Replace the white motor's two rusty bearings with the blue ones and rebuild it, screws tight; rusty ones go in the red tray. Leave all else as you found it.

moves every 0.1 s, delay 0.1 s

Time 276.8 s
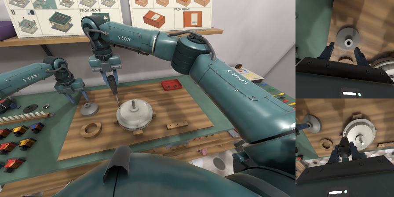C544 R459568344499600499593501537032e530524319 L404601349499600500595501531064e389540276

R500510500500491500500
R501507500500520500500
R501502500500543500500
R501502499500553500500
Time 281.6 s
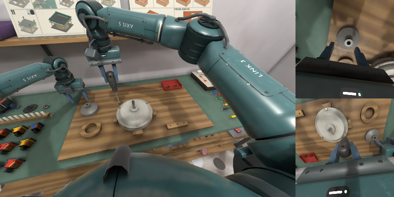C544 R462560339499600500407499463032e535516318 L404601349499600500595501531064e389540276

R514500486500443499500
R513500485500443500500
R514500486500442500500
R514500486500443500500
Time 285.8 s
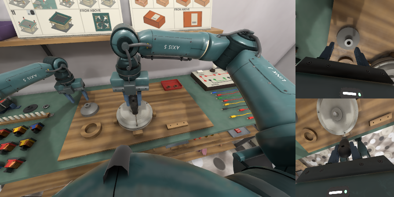C544 R488569314500600500600500496032e562523323 L404601349499600500595501531064e389540276

R501503499499558500500
R501503499499558500500e502491498
R501503499499557500500
R501503499499558500500
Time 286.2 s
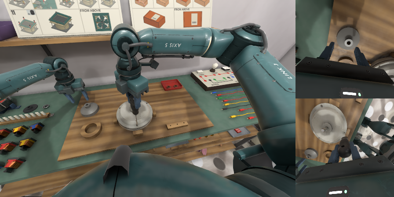C544 R488569314500600500563500422032e563520322 L404601349499600500595501531064e389540276

R501503498499558500500
R500503498499558500500e500490497
R500503498499558500500
R499503498499558500500
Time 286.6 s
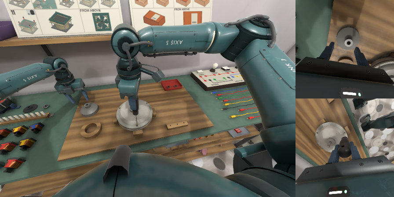C544 R488569313499600500482500402032e564516321 L404601349499600500595501531064e389540276

R499503498499558500500
R499503499499557500500e499488496
R499503499498558500500
R499503499498559500500
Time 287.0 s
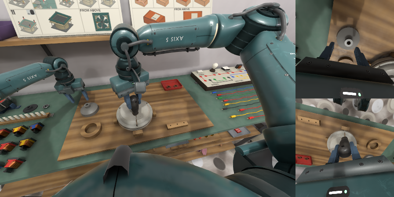C544 R488569313499600500414499449032e563511320 L404601349499600500595501531064e389540276

R499503499499558500500
R499503500499558500500
R500503500499554500500
R500503500499534500500
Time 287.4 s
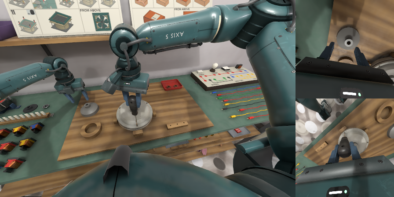C544 R487569313499600499405499531032e563506318 L404601349499600500595501531064e389540276

R500503500499513499500
hold
hold
R501497500
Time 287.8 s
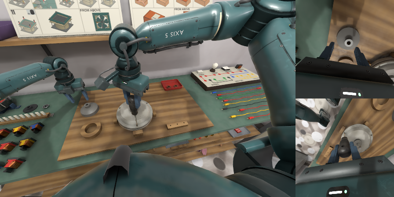C544 R487569313499600499413500550032e563504317 L404601349499600500595501531064e389540276

R500492500500496500500
R500492500500477500500e500499500
R500496500500455500500e500506503
R500499500500445500500e500512505
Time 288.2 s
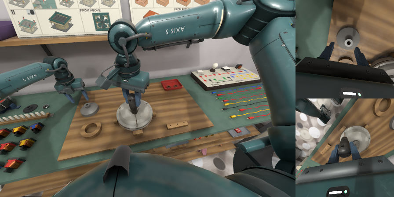C544 R487567313499600499404500528032e563504317 L404601349499600500595501531064e389540276

R500500500500443500500
R501500499500442500500
R501500499500443501500
R501500500500443501500
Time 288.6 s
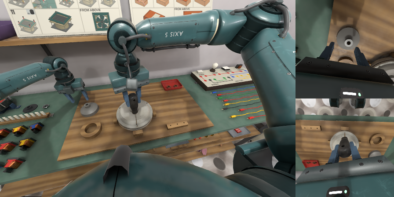C544 R487567313500600498416499446032e563509319 L404601349499600500595501531064e389540276

R501500501500443500500
R501500501500443500500e499509503
R500500501500443500500
R501500501501443500500
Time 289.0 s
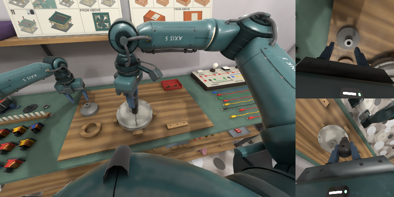C544 R488567313500600499486499401032e563515321 L404601349499600500595501531064e389540276

R500500501500443500500
R500500500500442500500
R500500501500443500500e501508502
R500500501500443500500
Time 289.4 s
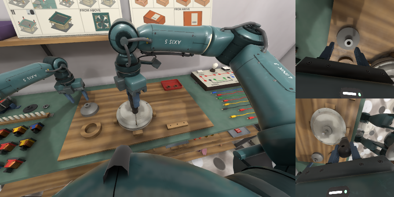C544 R488567313500600500565500424032e563519322 L404601349499600500595501531064e389540276

R499500501500443500500
R499500501500442500500
R499500500500442500500
R499500500500442500500e499505501
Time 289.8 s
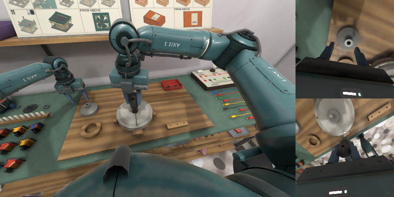C544 R488567314500600500600500500032e562523323 L404601349499600500595501531064e389540276

R499500500500443500500
R499500500500443500500
R499501500500446500500
R500505500500466500500
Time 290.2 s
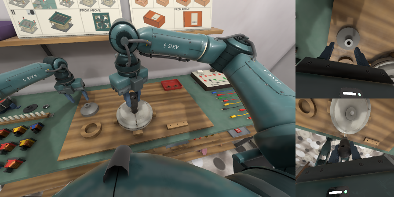C544 R487567314499600499566501575032e561526323 L404601349499600500595501531064e389540276

R500509500500492500500
R500507500500522500500
R501503500500545500500
R501502499500555500500
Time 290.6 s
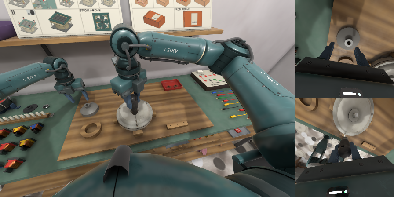C544 R487569314499600500569501572032e561528324 L404601349499600500595501531064e389540276

R501502499499557500500e503493499
R501501499499558500500
R501501499499559500500
R501501499499558500500
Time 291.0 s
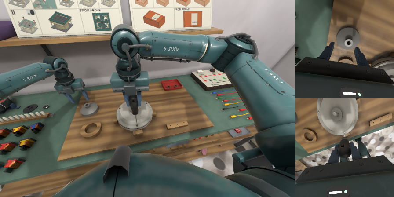C544 R488569314500600500600500496032e562525323 L404601349499600500595501531064e389540276

R501501499499557500500e501490498
R500501498499557500500
R500501498499557500500
R500501498499558500500
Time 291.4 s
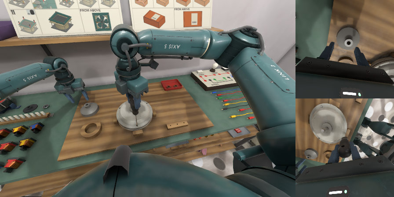C544 R488569314500600500562500422032e562521323 L404601349499600500595501531064e389540276

R500501498499558501500
R499501499499557501500
R499501499499557501500e502492498
R499501499499557500500
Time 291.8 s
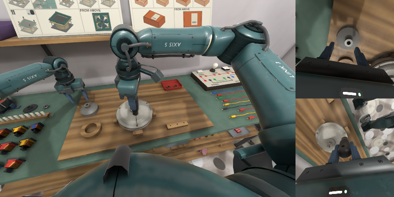C544 R488569313500600499482500402032e563518322 L404601349499600500595501531064e389540276

R498501499499558500500
R498501499499557501500e501490497
R499501499500557501500
R499501500500557501500
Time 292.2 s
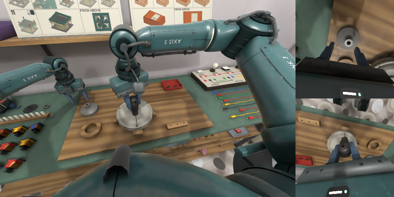C544 R487570313500600499414500449032e563514321 L404601349499600500595501531064e389540276

R498501500499558500500
R498501501499558500500e499487495
R499501501500553500500
R500501500500534500500
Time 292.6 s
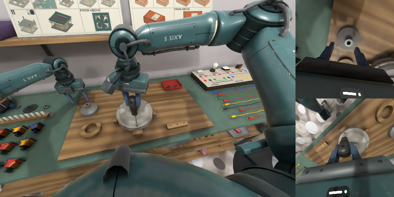C544 R487569313500600499405500532032e563509319 L404601349499600500595501531064e389540276

R500501500
hold
hold
R500496500
R500491500500496500500
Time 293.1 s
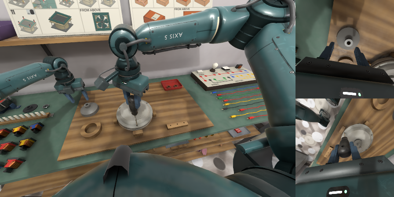C544 R487569313499600499414500550032e563507318 L404601349499600500595501531064e389540276

R500492500500476500500
R500496500500454500500
R501499500500444500500
R501500500500443501500
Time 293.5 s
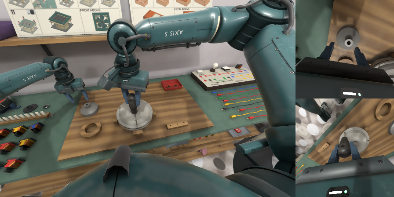C544 R487567313500600499402500517032e563508319 L404601349499600500595501531064e389540276

R501500499500443501500
R501500500500444500500
R500500500501442500500e499508503
R500500500500442500500
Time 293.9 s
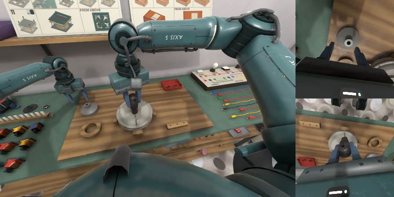C544 R487567313500600498422499438032e563514321 L404601349499600500595501531064e389540276

R501500500500442500500
R501500501500443500500
R501500501500443500500
R500500501500443500500
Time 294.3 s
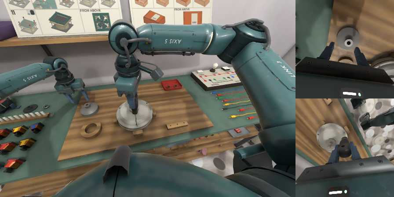C544 R488567313500600499496499400032e563518322 L404601349499600500595501531064e389540276

R500500501500443500500
R500500501500442500500e500506501
R500500501500442500500
R500499501500443500500
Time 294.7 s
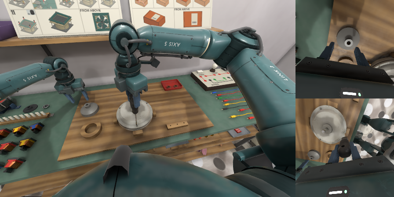C544 R488567313500600499573500432032e562522323 L404601349499600500595501531064e389540276

R499500500500443500500
R499500500500443500500
R499500500500443500500
R499499500500443500500e498500500
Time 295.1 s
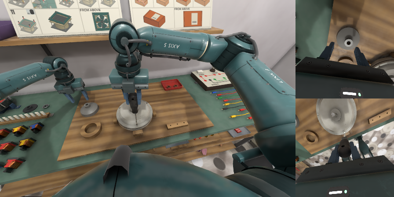C544 R488567314500600500599500510032e562526323 L404601349499600500595501531064e389540276

R499500500500443500500e501492499
R499501500500446500500
R500505500500466500500
R500510500500491500500
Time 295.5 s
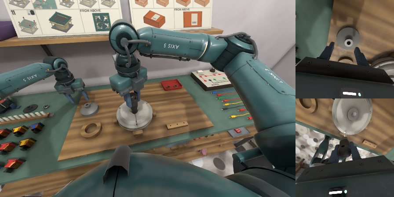C544 R487567314499600499559501581032e562526323 L404601349499600500595501531064e389540276

R500507500500522500500
R501503500500545500500e502494499
R501501500500555500500
R501501500499557500500
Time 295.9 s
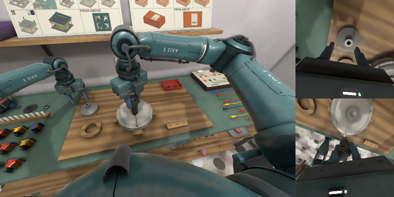C544 R487570314499600500576501565032e562526323 L404601349499600500595501531064e389540276

R501501499499558500500
R501501499499558500500e502491498
R501501499499557500500
R501501499499557500500
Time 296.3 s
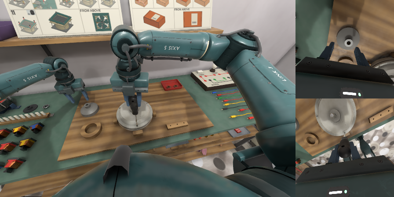C544 R487570314500600500599500485031e562522323 L404601349499600500595501531064e389540276

R500501498499558500500
R500501498499557500500
R500501498499557500500e502491498
R500501498499558500500
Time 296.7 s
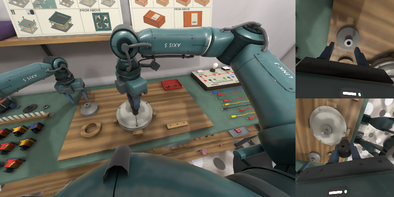C544 R488570314500600500554500416031e563519322 L404601349499600500595501531064e389540276

R499501498499558500500
R499501499499558500500
R499501499499557500500
R499501499499558501500
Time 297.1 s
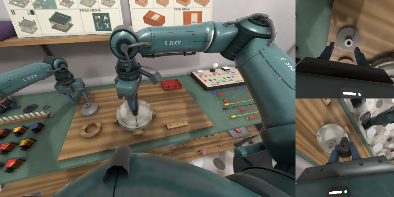C544 R488570313500600500471500404031e563515321 L404601349499600500595501531064e389540276

R499501499499557500500
R499501500499558500500
R499501500499558500500
R499501500500557500500
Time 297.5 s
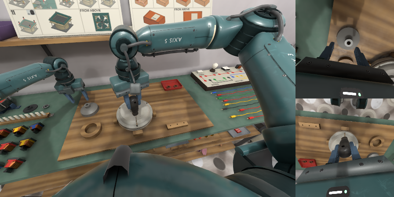C544 R487570313500600499409499459031e563511320 L404601349499600500595501531064e389540276

R499501500500557500500
R499501500500553500500
R499501500499534500500
hold
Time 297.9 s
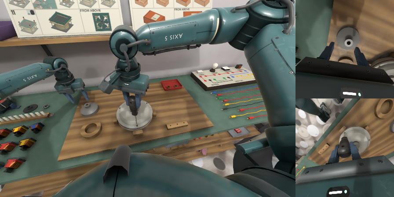C544 R487570313499600499408500540031e562507318 L404601349499600500595501531064e389540276

R500501500499502500500
hold
hold
R500496500
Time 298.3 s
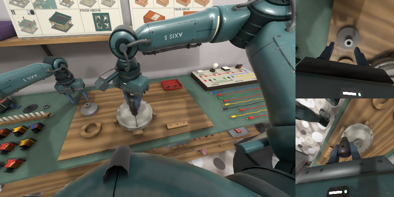C544 R487570313499600499414500551031e562506318 L404601349499600500595501531064e389540276

R500491500500495500500
R500492500500476500500
R500497500500455500500
R500500500500444500500
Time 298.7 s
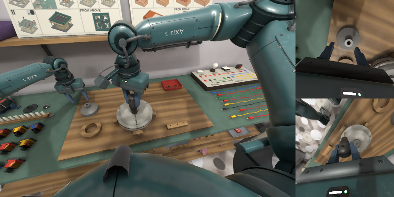C544 R487567313499600499407500537031e563506318 L404601349499600500595501531064e389540276

R501499500500443500500e501511504
R501499499500443501500
R501500500500442501500
R501500500500443500500
